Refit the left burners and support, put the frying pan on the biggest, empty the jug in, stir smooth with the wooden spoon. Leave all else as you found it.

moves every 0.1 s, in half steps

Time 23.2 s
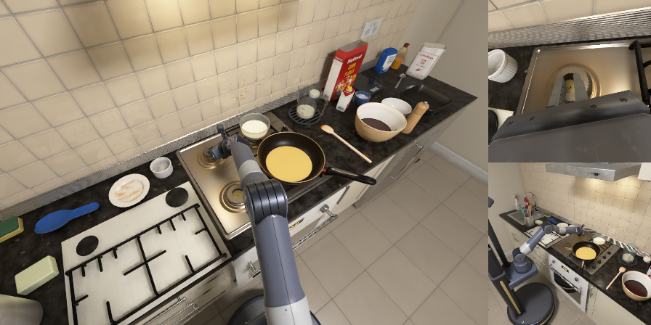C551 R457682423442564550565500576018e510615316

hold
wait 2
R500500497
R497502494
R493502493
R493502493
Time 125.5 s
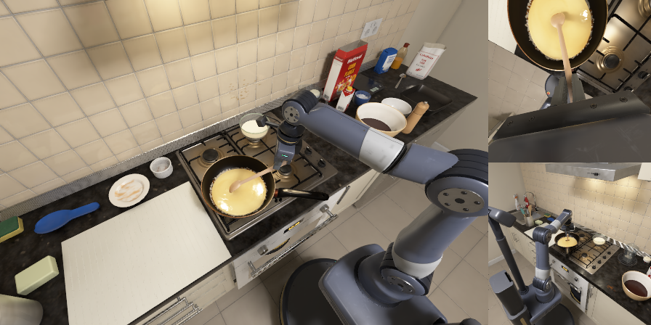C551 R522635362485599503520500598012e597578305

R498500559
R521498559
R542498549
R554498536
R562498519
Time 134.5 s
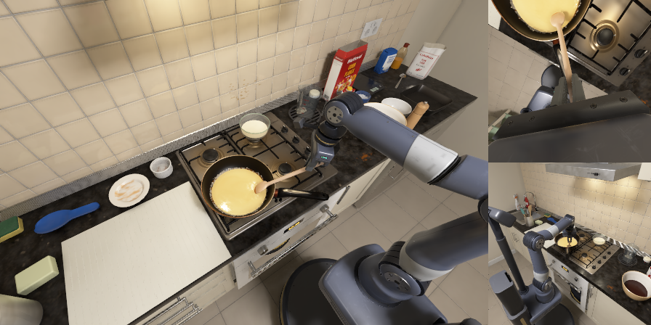C551 R549635357485599503520500598012e612576293

R489498436
R474500444
R460500452
R447498465
R442498479
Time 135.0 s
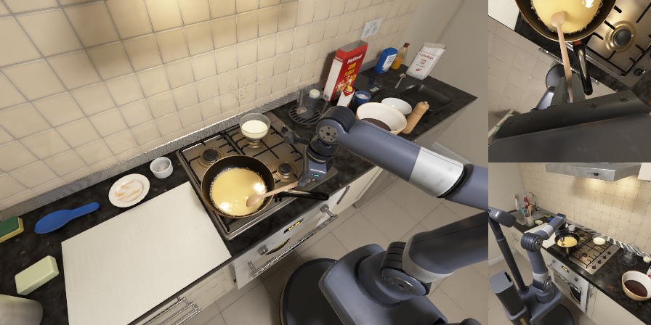C551 R538635344485599503520500598012e614575290

R438500498
R439500516
R451500536
R465500550
R491500558
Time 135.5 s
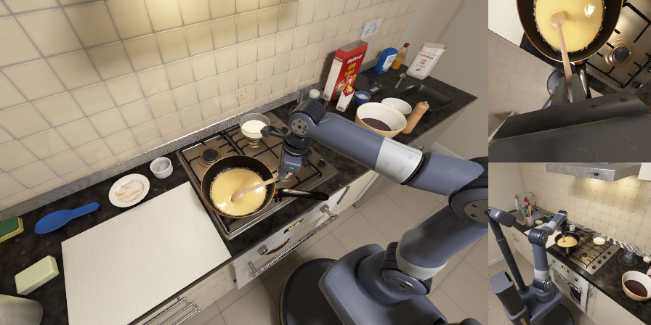C551 R525635352485599503519500598012e602577299

R515498556
R541498535
R557498511
R553498480
R538498456
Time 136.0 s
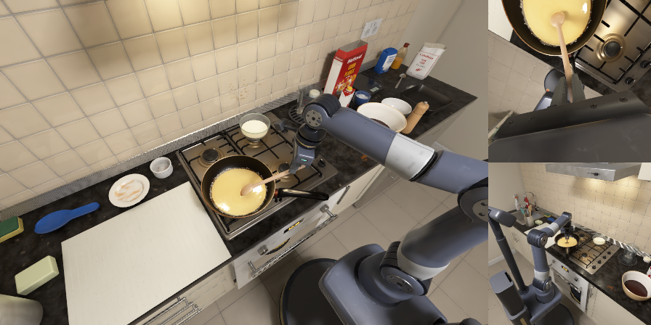C551 R536635355485599503520500598012e606576298

R512498442
R488498441
R465500450
R450500462
R439500482
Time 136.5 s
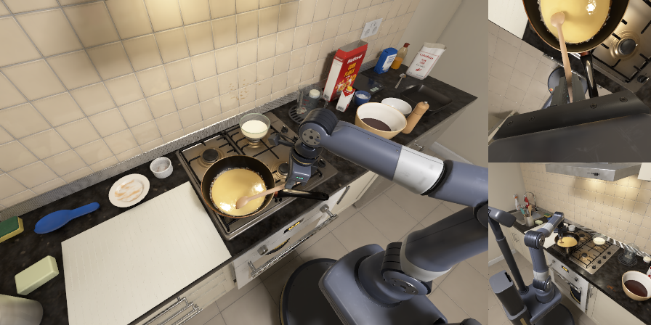C551 R528635342485599503520500598012e609576294

R438500501
R441500518
R445500530
R458498546
R470498557
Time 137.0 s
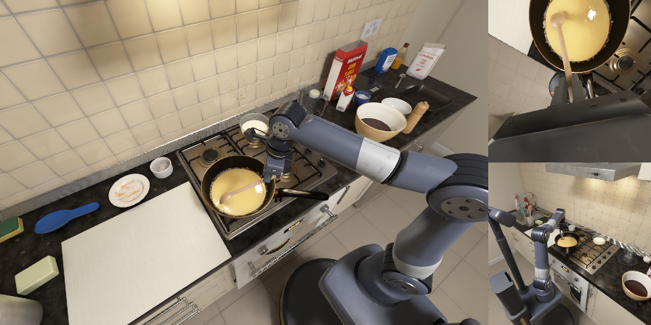C551 R514635350485599502520500598012e595578303

R485500561
R499500564
R516498561
R532498556
R547498543
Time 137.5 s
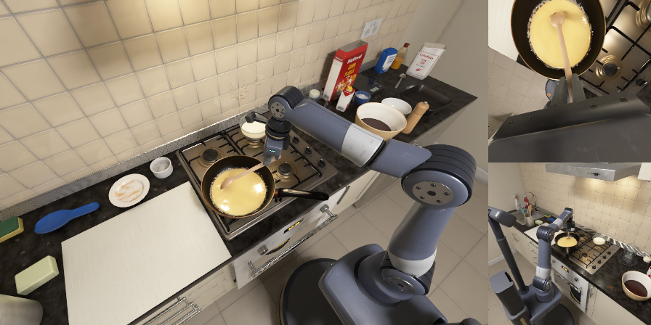C551 R516635366485599502520500598012e590581311

R558498529
R565498508
R562498488
R549498464
R530498449
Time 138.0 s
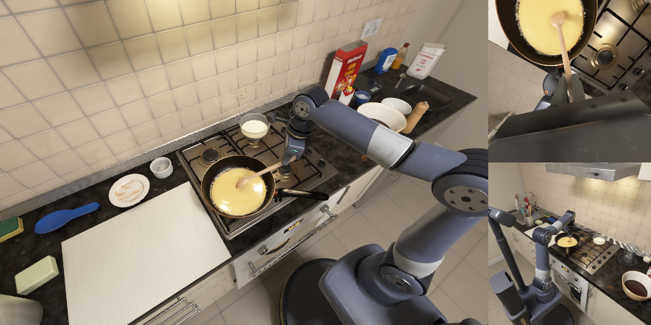C551 R531635364485599503520500598012e600578305

R499498446
R473498454
R450500479
R445500508
R455500534
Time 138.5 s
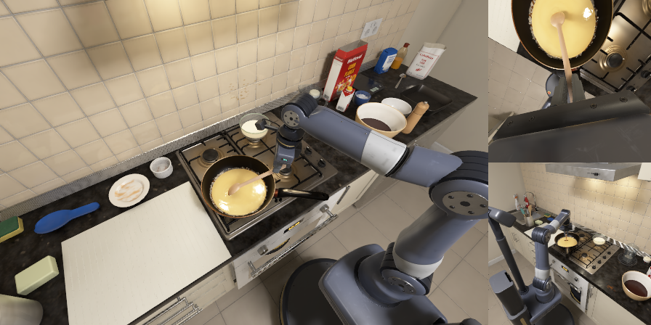C551 R521635358485599503519500598012e597578304

R471500553
R495500562
R515498562
R533498555
R549498545
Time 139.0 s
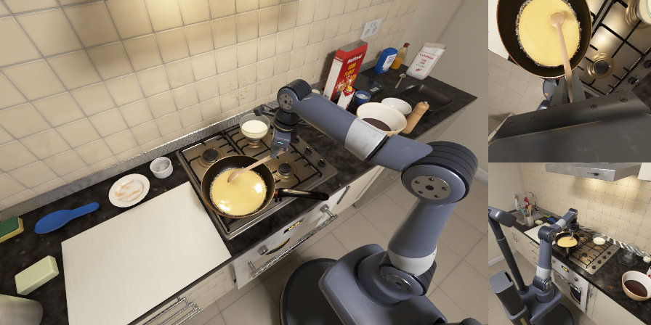C551 R523635374485599503519500598012e591581313

R560498528
R565498513
R566498498
R563498484
R555498470
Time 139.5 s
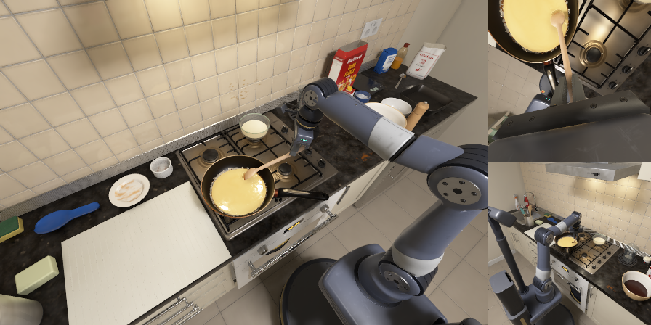C551 R540635374485599503520500598012e600578308

R542498466
R522498477
R508498491
hold
hold
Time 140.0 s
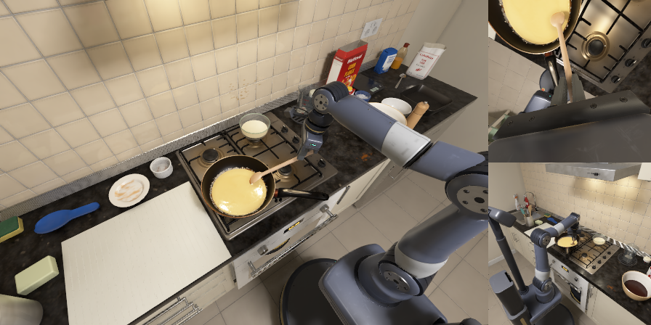C551 R544635370485599503520500598012e605577303

hold
R510500479
R515498456
R509496442
R495498439
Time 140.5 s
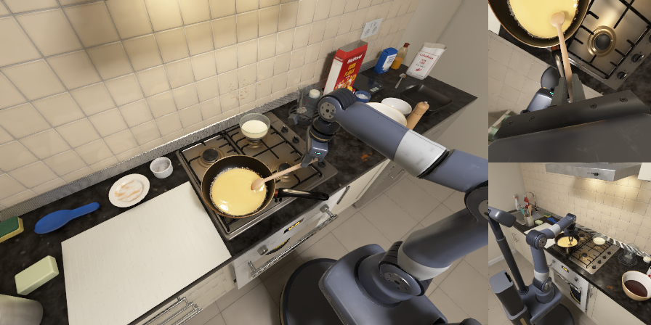C551 R545635361485599503520500598012e609576297

R475500442
R460500455
R447500477
R442500499
R451500525
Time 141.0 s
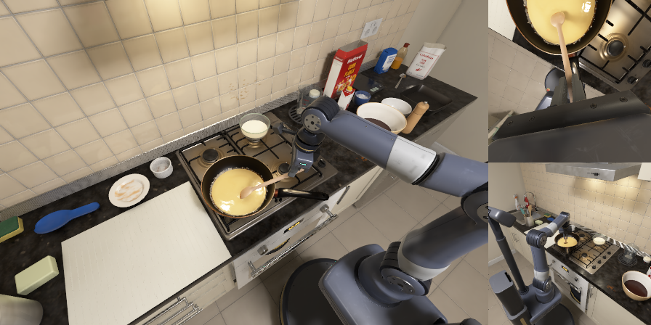C551 R532635354485599503519500598012e606576297

R469500546
R502498552
R532498548
R553498526
R564498501
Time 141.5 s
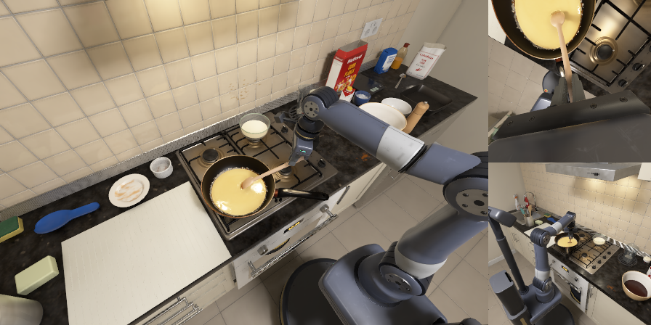C551 R538635364485599503520500598012e603577302

R559498474
R546498456
R528498443
R512498436
R492500439
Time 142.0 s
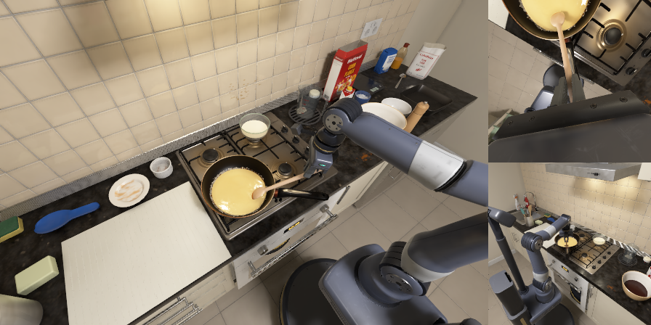C551 R546635351485599503520500598012e614575291

R477500441
R461500451
R451498461
R442498477
R436500491
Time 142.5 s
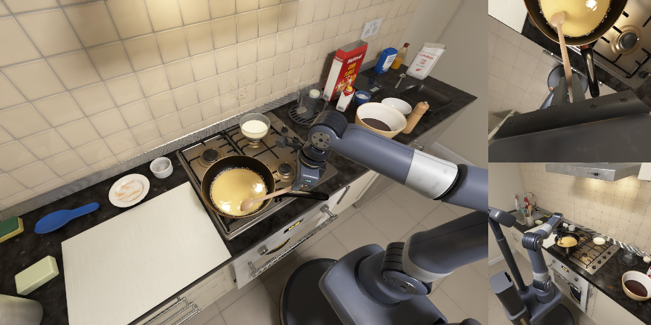C551 R533635340485599503520500598012e613575292

R438500509
R442500525
R452500540
R464500551
R482498558
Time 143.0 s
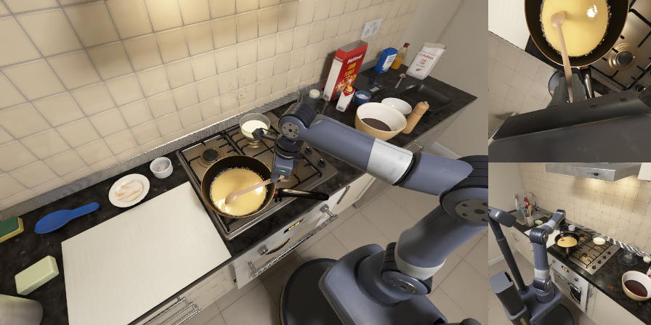C551 R519635349485599502519500598012e599577301

R502498561
R526500556
R543500542
R555498515
R556496488
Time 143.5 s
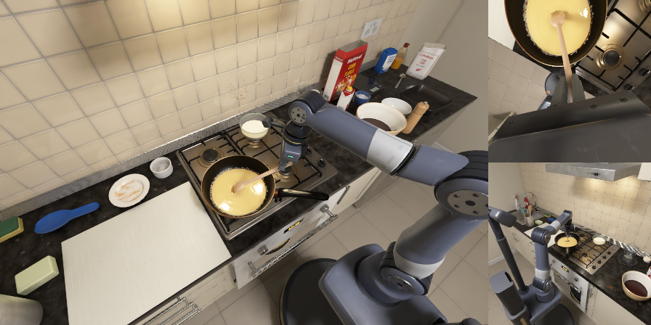C551 R528635360485599503520500598012e600578303

R538496461
R513498446
R484500448
R460500458
R443500481
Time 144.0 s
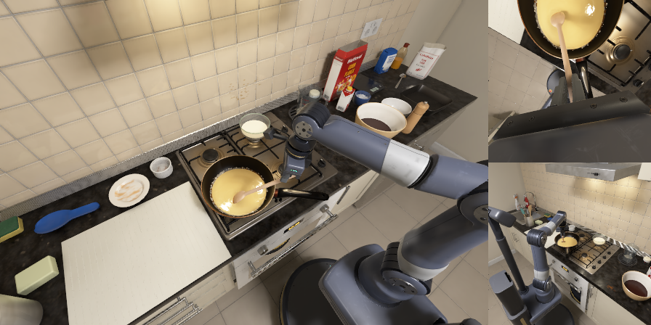C551 R526635348485599503519500598012e604576298

R439500502
R444500523
R451500539
R465498553
R480498561
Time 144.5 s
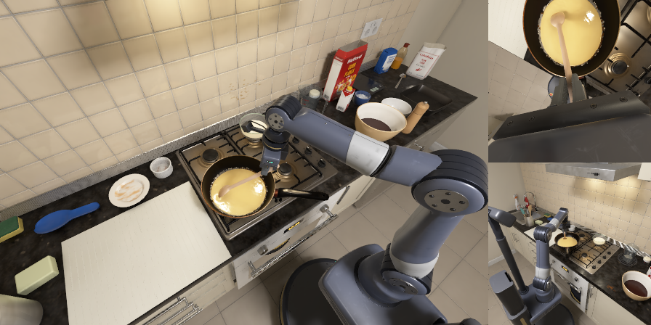C551 R512635357485599503519500598012e591580306

R499498564
R514500563
R530498558
R543498548
R554498536
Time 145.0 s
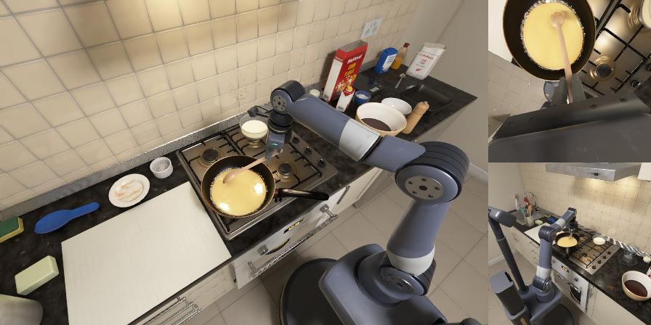C551 R519635372485599503519500598012e589582314

R562498522
R567498503
R565498488
R555498470
R545498454
